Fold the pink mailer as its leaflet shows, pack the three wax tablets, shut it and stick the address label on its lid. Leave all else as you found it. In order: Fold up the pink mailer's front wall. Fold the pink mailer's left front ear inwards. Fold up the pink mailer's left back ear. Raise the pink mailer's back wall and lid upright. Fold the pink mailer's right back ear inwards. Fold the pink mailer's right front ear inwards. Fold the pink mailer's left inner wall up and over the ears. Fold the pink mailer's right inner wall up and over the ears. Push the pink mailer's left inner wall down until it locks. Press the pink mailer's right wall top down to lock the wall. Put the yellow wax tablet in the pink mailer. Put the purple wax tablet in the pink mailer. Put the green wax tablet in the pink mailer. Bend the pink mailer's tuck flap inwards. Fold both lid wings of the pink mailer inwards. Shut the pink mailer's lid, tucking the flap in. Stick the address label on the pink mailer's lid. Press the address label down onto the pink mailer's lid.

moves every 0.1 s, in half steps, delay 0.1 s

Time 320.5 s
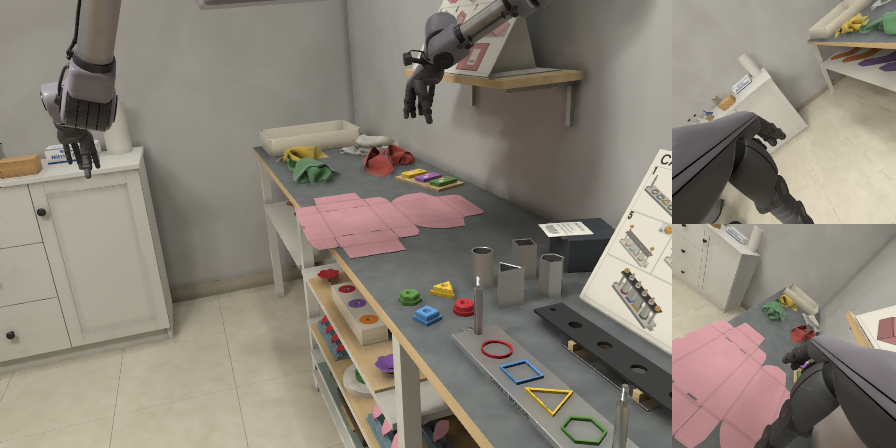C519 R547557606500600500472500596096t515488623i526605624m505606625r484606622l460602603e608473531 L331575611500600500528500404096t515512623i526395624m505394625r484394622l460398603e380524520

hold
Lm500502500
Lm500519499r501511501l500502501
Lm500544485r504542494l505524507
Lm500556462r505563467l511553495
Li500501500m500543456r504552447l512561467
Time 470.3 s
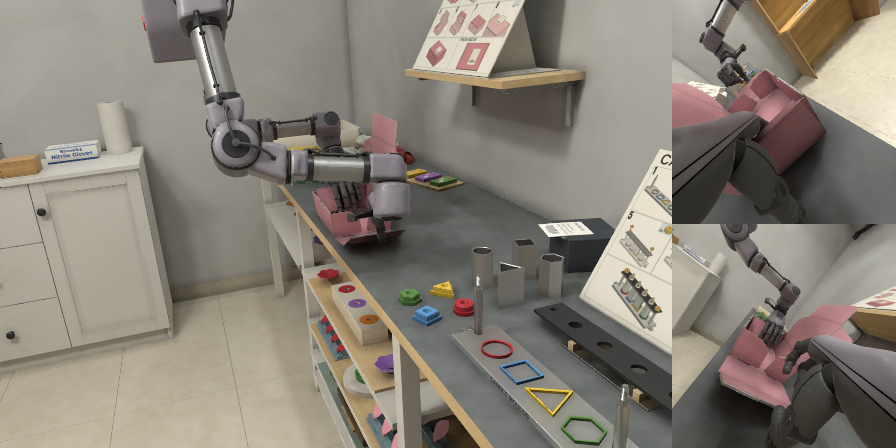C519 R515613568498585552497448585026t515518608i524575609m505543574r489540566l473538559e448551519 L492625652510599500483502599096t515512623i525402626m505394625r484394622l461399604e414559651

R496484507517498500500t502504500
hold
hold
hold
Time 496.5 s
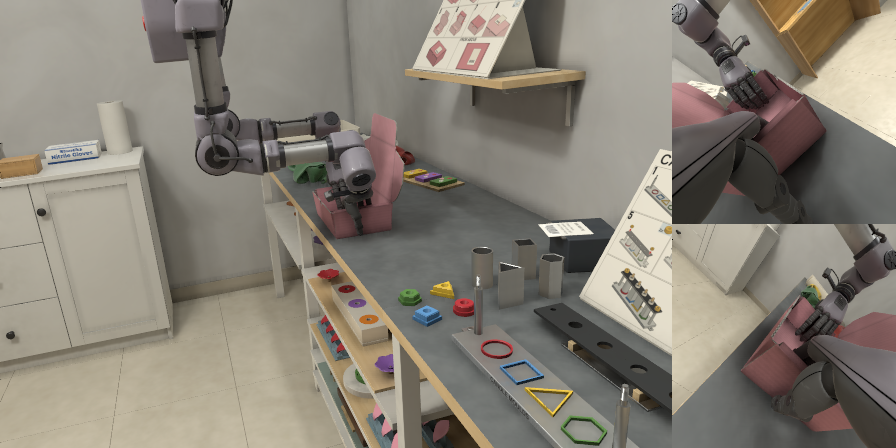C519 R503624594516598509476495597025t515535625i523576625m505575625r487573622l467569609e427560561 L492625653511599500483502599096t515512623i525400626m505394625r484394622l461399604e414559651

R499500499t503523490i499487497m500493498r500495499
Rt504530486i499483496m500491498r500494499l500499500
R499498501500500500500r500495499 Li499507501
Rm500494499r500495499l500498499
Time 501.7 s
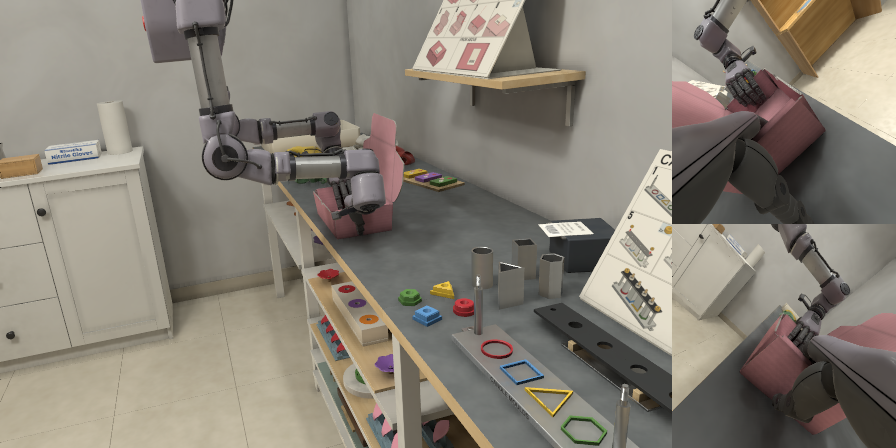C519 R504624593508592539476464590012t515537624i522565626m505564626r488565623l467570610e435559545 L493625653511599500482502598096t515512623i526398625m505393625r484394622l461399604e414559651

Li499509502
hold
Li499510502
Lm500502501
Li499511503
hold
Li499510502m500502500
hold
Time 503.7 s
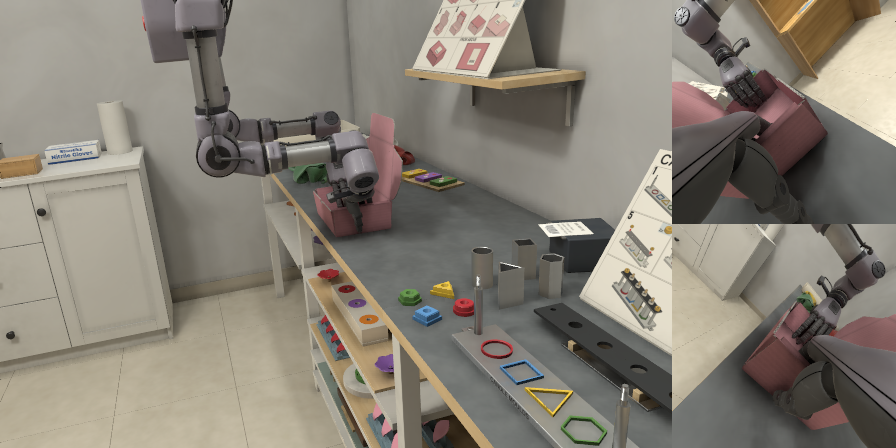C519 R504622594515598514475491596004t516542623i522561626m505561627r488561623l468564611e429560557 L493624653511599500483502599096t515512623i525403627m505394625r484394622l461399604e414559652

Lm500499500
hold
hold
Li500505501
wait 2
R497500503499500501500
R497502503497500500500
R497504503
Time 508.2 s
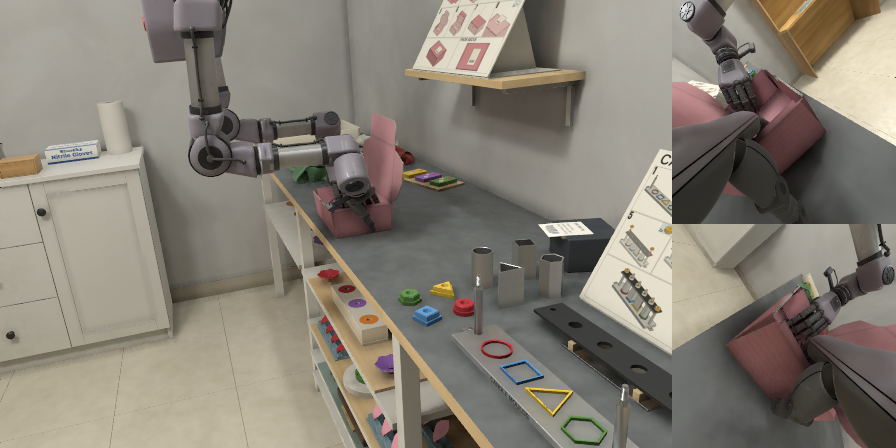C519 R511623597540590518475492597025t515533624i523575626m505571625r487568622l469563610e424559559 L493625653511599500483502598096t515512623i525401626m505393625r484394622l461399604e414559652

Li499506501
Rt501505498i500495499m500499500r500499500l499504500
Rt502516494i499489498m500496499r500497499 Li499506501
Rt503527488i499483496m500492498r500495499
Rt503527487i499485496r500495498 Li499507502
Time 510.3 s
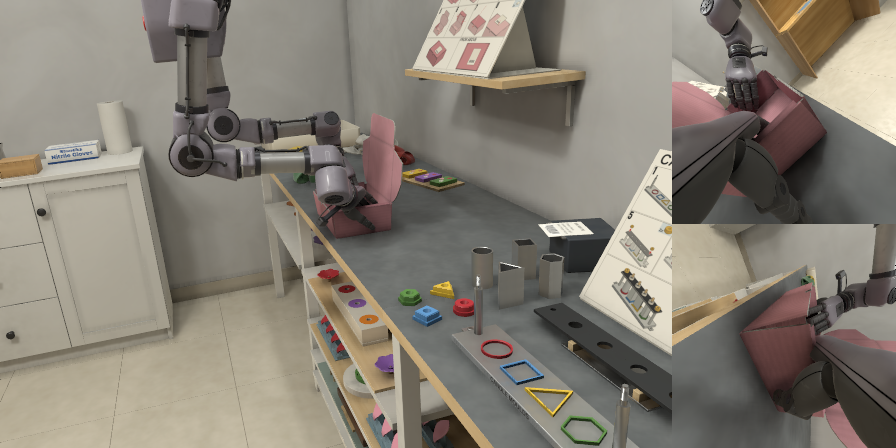C519 R512623596562576519477494597004t517543623i522561624m505562624r488563621l468565609e415558556 L493625653511599500483502599096t515512623i525402626m505393625r484394622l461399604e414559652

hold
hold
hold
Li500504501
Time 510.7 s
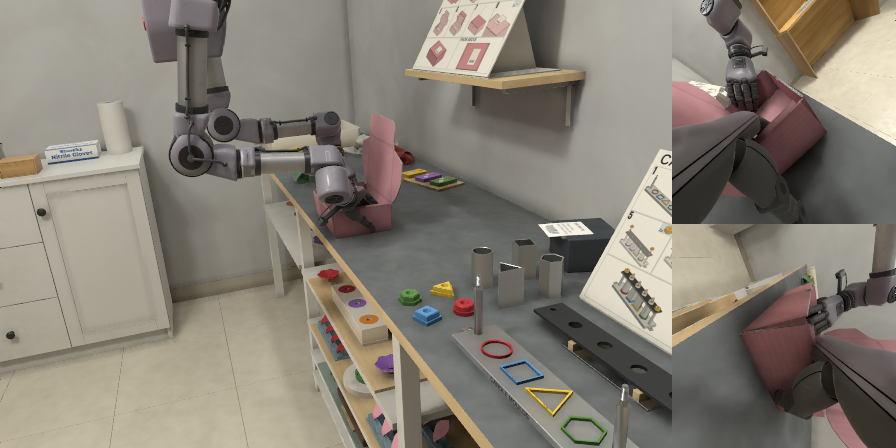C519 R512623596562576519477494597004t516543623i522561623m505562624r488563621l468565609e415558556 L493625653510599500483502599096t515512623i525401626m505393625r484393622l461399604e414559652

R497526500504496487500 Li499505502
R497530500506496486500 Li499506502
R497532500504494484500 Li499507502
R497534500504494484500 Li499506501
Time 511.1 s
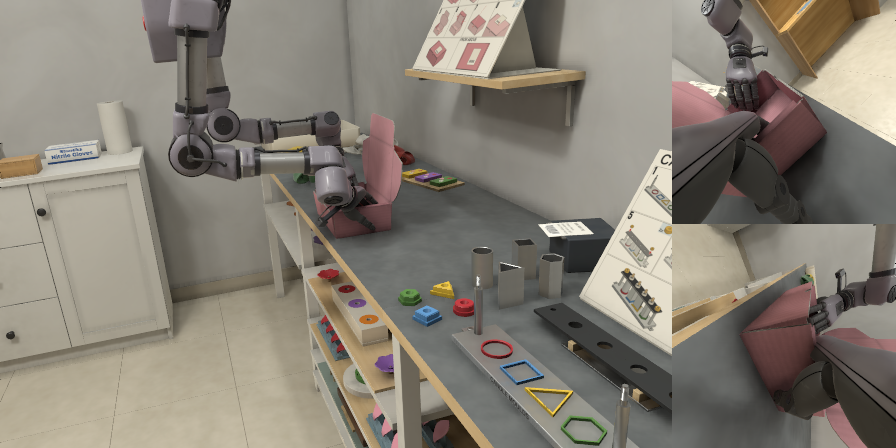C519 R512623596563576519478493597004t516543623i522561623m505562624r488564621l468565609e415558556 L493625653510599500483502599096t515512623i525402626m505393625r484394622l461399604e414559652

R497534500506494483500
Li500505501
Li500504501
hold
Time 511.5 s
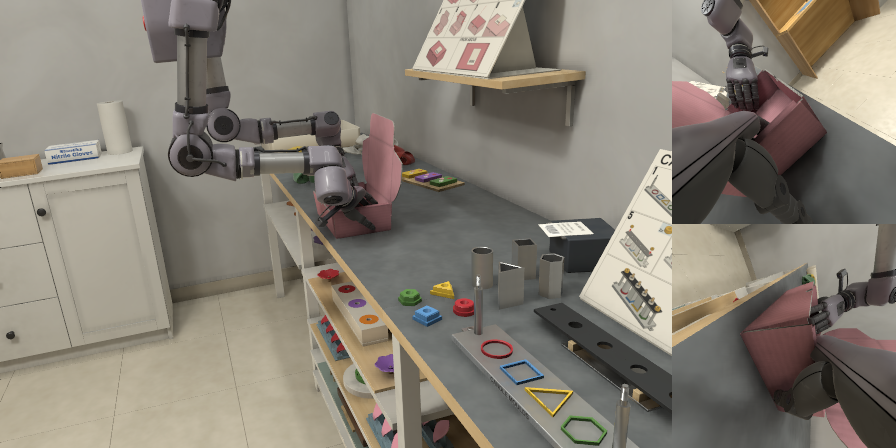C519 R512623596563575519478495597004t516543623i522561623m505562624r488564621l468565609e414558556 L493625653510599500483502599096t515512623i525402626m505393625r484394622l461399604e414559652

hold
R496534499504496484500t501514494i500495498m500497499r500499500
Rt500501500i500500501m500499500r500501500l500501500 Li500503500
R496536499503494483500t500499500i500501500m500501500
R496536499503494483500t500499500r500501500l500501500 Li500503500
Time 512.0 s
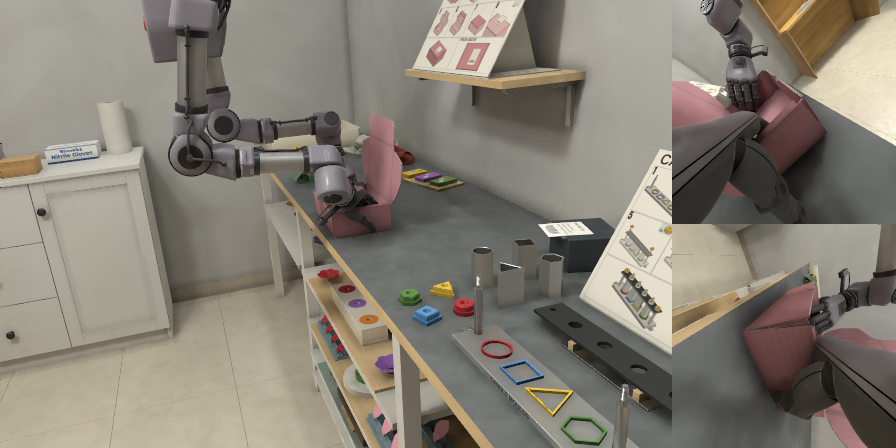C519 R512623596563575518478496597005t516542623i522562624m505563624r488564621l468565609e414558557 L493625653510599500483502599096t515512623i525401626m505393625r484394622l461399604e414559652

R494534497500494483500m500501500r500501500l500501500 Li499505502
R496534496t500500499i500501500m500502500r500502500l500502500 Li499507502
Rt500499500i500502500 Li499506502
Rr500501500l500501500 Li500505501
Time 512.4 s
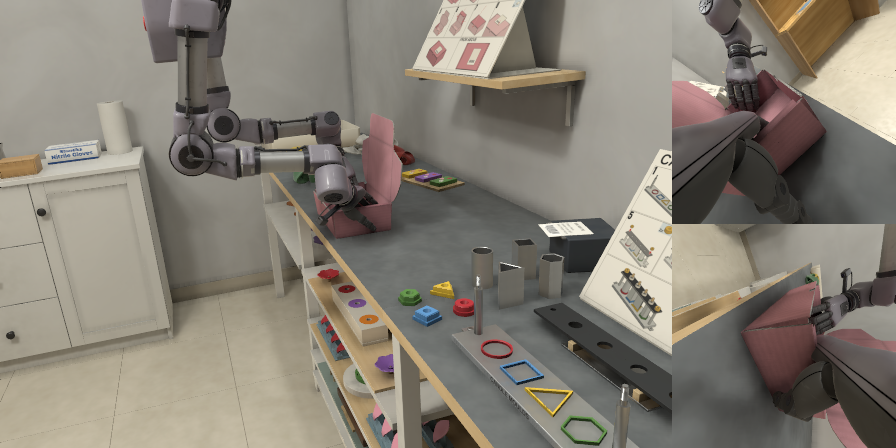C519 R512623596563576517477497597009t516540623i522563624m505564624r488565621l468566609e414558557 L493625653510599500483502599096t515512623i525401626m505393625r484394622l461399604e414559652

Rt500499500r500499500l500499500 Li500503500
Ri500499500m500499500r500497500 Li500502500
Ri500498500m500498500 Li500502500
R494534494500494483500t500498500i500499500r500499500l500499500 Li500503501
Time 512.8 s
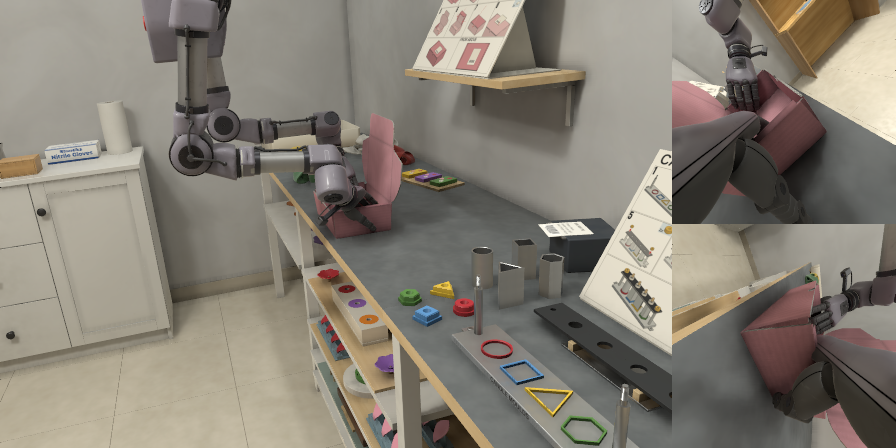C519 R512623596563576517478497597011t516539623i522565624m505565624r488565621l468567609e414558557 L493625653510599500483502599096t515512623i525400626m505393625r484393622l461399604e414559652

Rt500495501i500500501 Li500504501
R494534494503494483500t500495501
hold
Ri500499500
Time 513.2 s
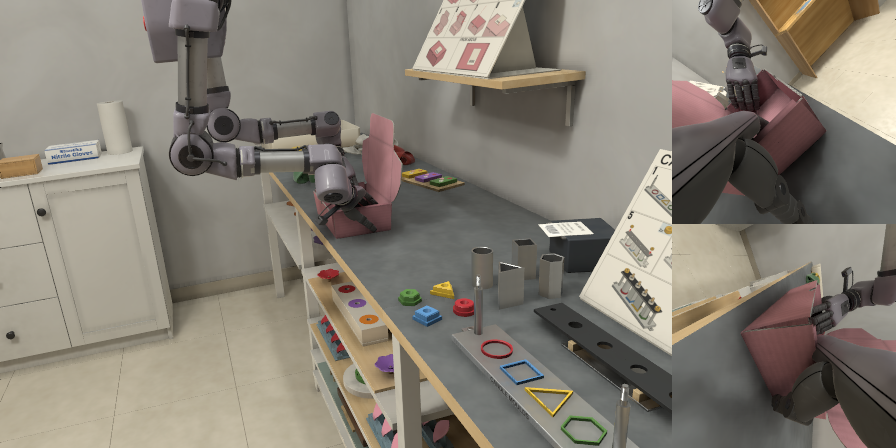C519 R512623596563576516478498598014t516534624i522564625m505564624r488564621l468566609e414558558 L493625653510599500483501599096t515512623i525400626m505393625r484394622l461399604e414559652

R496532493t500498500m500500501r500501500l500501500
R496524496503494486500t500494500i500503500m500504501r500504500l499504500 Li500505501
R497516497503496489500t500493500i500504500
R499506499504494490500i500504500 Li499506501
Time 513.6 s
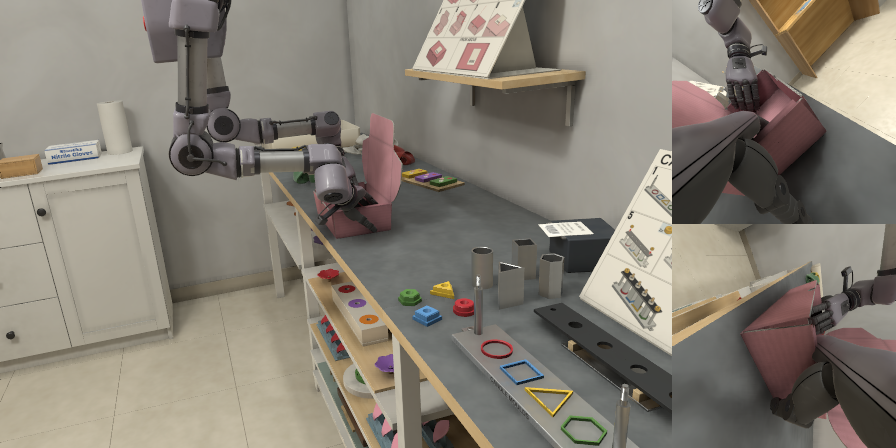C519 R512623596563576516478498598019t516531624i522565625m505566625r487566621l468568609e414558558 L493625653510599500483502599096t515512623i525400626m505393625r484394622l461399604e414559651

R497498500504494493500t499496500
R499494501503496494500m500501500 Li499507502
R499492501504498496500 Li499507502
R499494501
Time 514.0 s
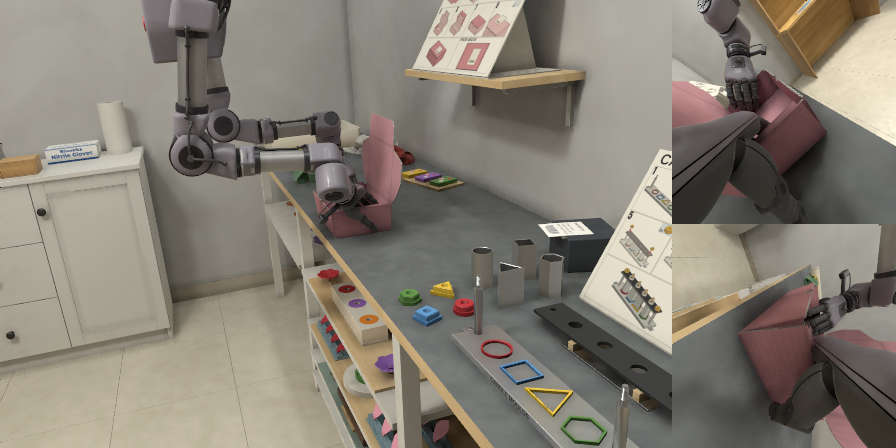C519 R512622596563576518477497597027t515526624i522568625m505568625r487568621l467570609e414558558 L493625653511599500483502599096t515512623i525402626m505393625r484394622l461399604e414559651

Li500505501
Li500503500
hold
Li500502500
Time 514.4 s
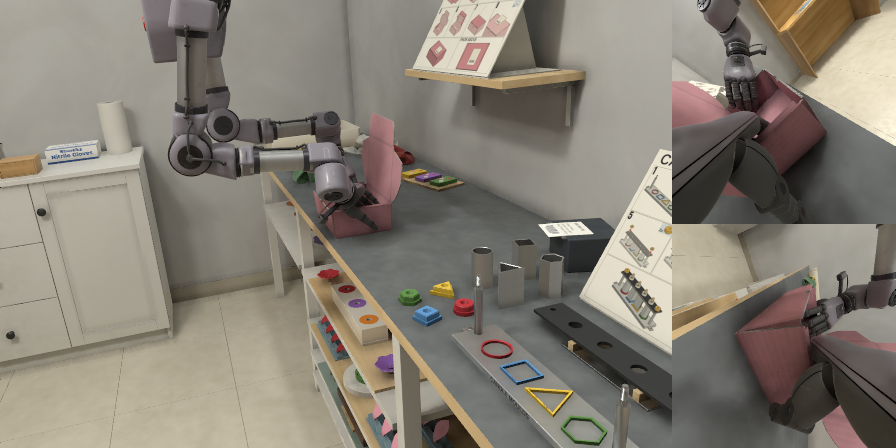C519 R512621596564575519476496597027t515526624i522568625m505568625r487568621l467570609e414558557 L493625653511599500483501599096t515512623i525402626m505393625r484394622l461399604e414559651

Li500503501
hold
Li500504501
hold
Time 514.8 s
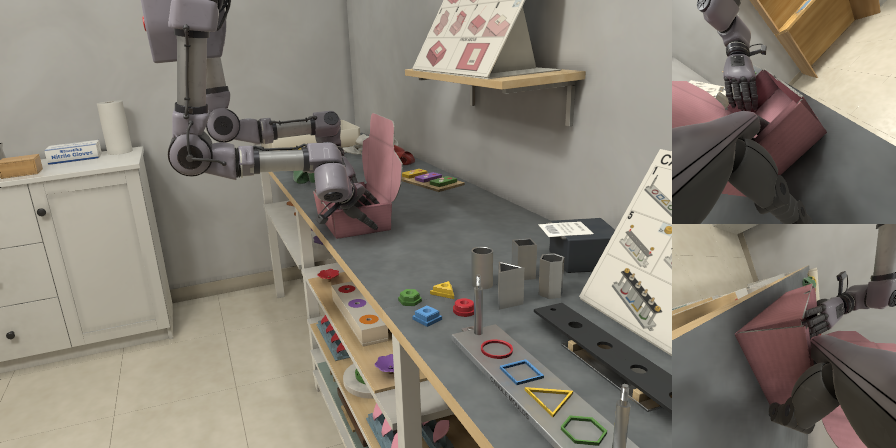C519 R512621597564575519476496597027t515526624i522568625m505568625r487568621l467570609e414558557 L493625653511599500483501599096t515512623i525401626m505393625r484394622l461399604e414559651

R499500499499500501500t500497500i500503500m500503500r500503501l499502500 Lt500499500i500503501m500502500r500502500l500502501
R496498499497500508500t500493500i501507500m500506500r499507501l499506500 Lt500495501i500499500m500505500r500505500l501504502
R496494499497500517500t500490500i501510500m500509500r499510500l498509500 Lt500492501i500498499m500509500r501508500l501507503
R494494500493498527500t500489500i501511500m500511500r499511500l498508500 Lt500490501i500497499m500510500r501510500l502507503
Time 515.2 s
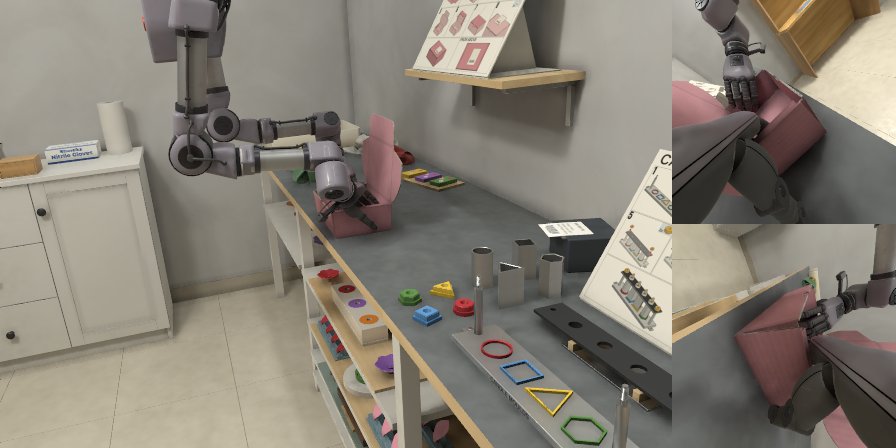C519 R511621597561577518476496597036t515521624i523572625m505572625r487573622l466573609e414558558 L493625653511599501483501598095t515509624i525401626m505397625r484397622l461403606e414559651

R493496499490498533500t500489500i501511500m500511500r499511500l498508500 Lt500489500m500511500r501511500l502507503
R490500499489498537500t500491500i501509500m500509500r499509500l499507500 L496504499t500489500m500512500r501511500l501507501
R489504497489500537500 L496498499t500489500m500512500r500499500l502508500
R490504499489500534500 L497492500t500489500m500499500l502510500
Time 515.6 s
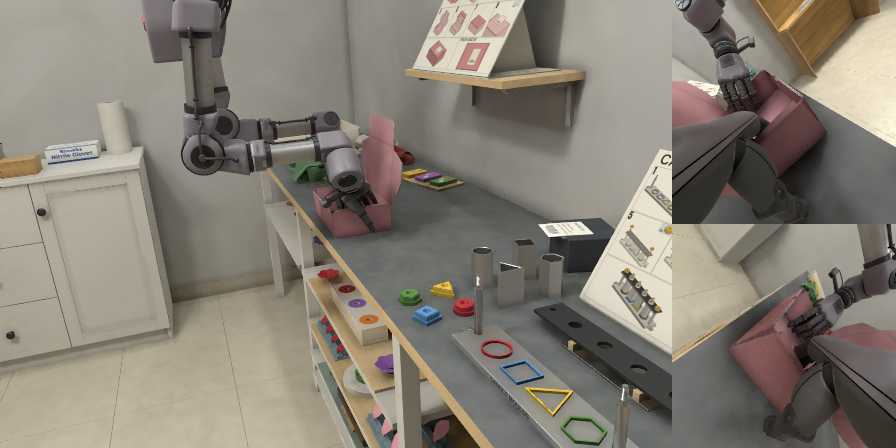C519 R508621596538592512476497597062t515508624i524586625m505585625r486586622l464584609e422559562 L492625653510599501483500599075t515494624i525399626m505410625r485409622l464416610e413559651

R492506500490500533500l500502500 L500488500t500489500m500494500l502509500
R493508499490500530500 L503492497500498494500t500499500i500501500m500501500r500499500l499497500
R494508497492500525500 L507498493500494489500t500496500i500504501m500507500l498490500
R496510501494500517500 L507502496500494486500i500504501m500508500
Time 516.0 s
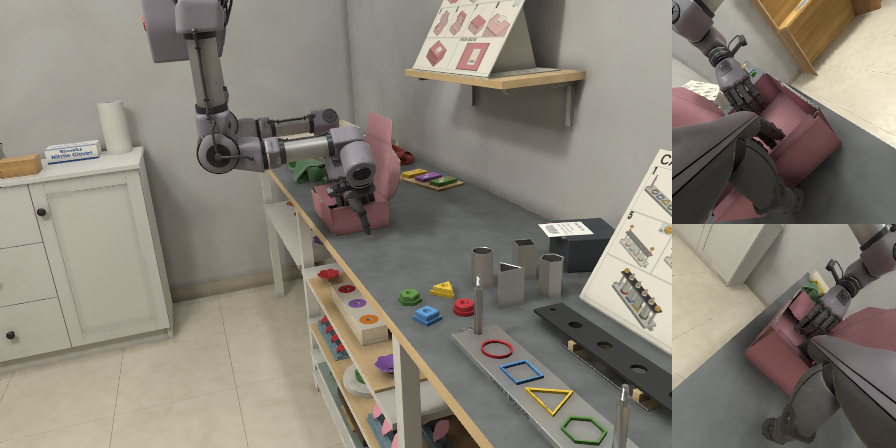C519 R506622595519598506476499597064t515507624i524586625m505586625r486587622l464587609e427559564 L493623653513599502482500598068t515487624i525399626m505409625r485404622l465419610e413559650

R497512500496500510500 L508500494499494484500t500496500i500504501m500505500l499496500
R500512500497500506500 L508500494499494484500t500496500i500504500m500504500l500501500
R499512499 L507500493499494484500t500496500i500504500l500501500
R500512497 L508502494499496484500t500494499i500504500m500503500
